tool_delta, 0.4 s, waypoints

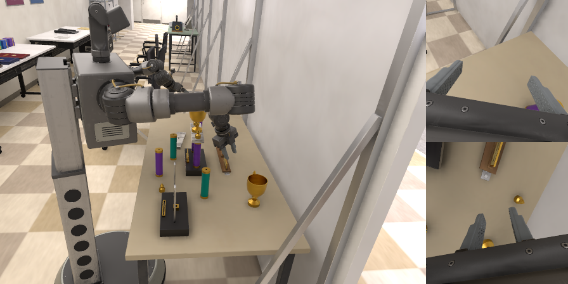R 126 641 1172, 33 93 17, 69 -36 63, 40. L -161 565 1809, 48 57 66, 81 0 -59, 110. Base. Camera 786, 3 45 89, 100 -7 0

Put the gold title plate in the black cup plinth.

R558532534524514546500 L500500500 B500500500
